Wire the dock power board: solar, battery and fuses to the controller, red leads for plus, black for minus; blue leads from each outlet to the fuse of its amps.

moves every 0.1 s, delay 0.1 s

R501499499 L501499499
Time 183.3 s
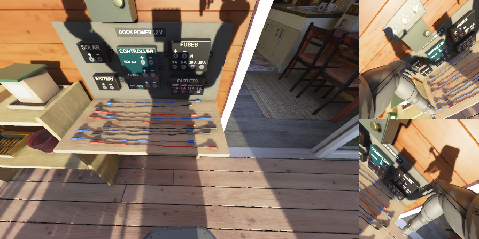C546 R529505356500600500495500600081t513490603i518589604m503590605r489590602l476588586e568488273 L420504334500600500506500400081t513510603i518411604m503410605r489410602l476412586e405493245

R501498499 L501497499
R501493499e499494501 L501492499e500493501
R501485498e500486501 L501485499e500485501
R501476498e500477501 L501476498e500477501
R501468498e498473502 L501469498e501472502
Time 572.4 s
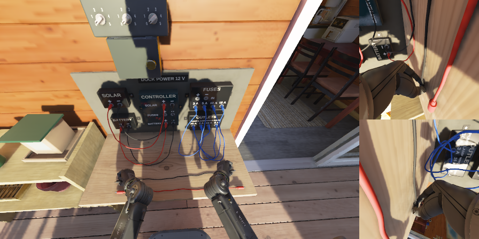C546 R564663319578562512486500599002t513528604i513548605m505537561r491533555l482533549e563630222 L433663306423564494508500400000t512469605i513448606m506463561r492466554l482467549e448630213

Rm500500497r500500498l500500498 Lt502479491i504523490m500500497r500500498l500500498
Rr500500498 Lr500500498l500500498
Rt502512496i502488495m500500497r500500498l500500498 L500500500m500500497r500500498
R500498500500498500500t502514496i502485495r500500498 L500498501r500500498l500499498
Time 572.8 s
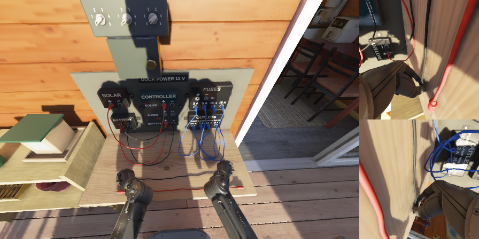C545 R564662319578561512486500599002t513528604i514549605m505537557r492533552l482533547e563630222 L433663306423564494508500400000t512468604i514449606m506463557r492466551l482467546e448630214

R499494500500494500500t502515495i502483494m500500498r500500498l500501498 L501494502500501499500
R499486501500490500500t502517493i503482492m500500498r500501498 L502483506502504498500t505479491m500500498r500499498l500499498
R498476503500486500500t501512496i502488495r500501498l500501498 L502471509505508496500t505482493i501519492m500500498r500499498
R498465504500483500500t501509497i502492497m500501498r500501498 L502458511508513493500t506488496i500513495l500499498
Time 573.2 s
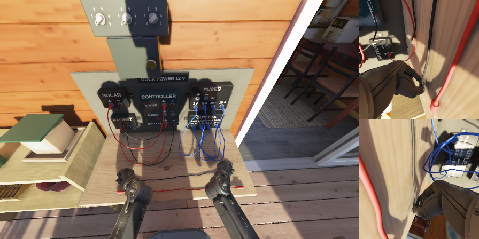C546 R564661319577561515481500598002t513528604i513548605m506537554r492533550l482534544e565629221 L433661307424565495507500400000t510468604i515450606m506463555r492466549l482466544e448630214

R497456505500482500500i501492497 L502450512511517491500t506490497i501511496m500499498r500499499e470496493
R497450505500481500500r500501499 L502444511512519489500t504489497r500499499e457494495
R497447505500481500500i501491497 L502442511513521489500t501487496i502513496e451492496
R497445506500481500500t501510497i502490497r500501499 L503442510513522489500t500484494i502515495r500499499e451491499
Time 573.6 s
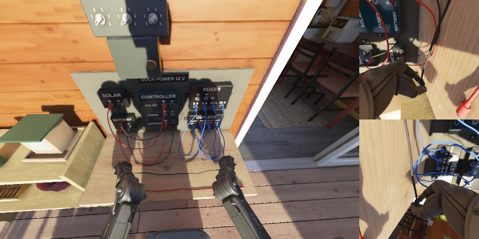C546 R563650321573562528464500593003t513528604i513549605m506538553r492534548l482535543e573627221 L434648311430570512492510401001t514470605i513449606m506462553r492465548l482465543e441629212

R496445507500481500500t501512496i502488495r500501499 L506443512513522489500t501482493i503517494e454490503
R495446510500481500500t501514495i502486494 L512445515514522489500t502481492i504520492e459491509
R494447512500481500500t502516494i503484493 L518449518514522489500t502479491i504522491
R493448516501481500500t502518493i503483493 L525457522514522489500i504523490
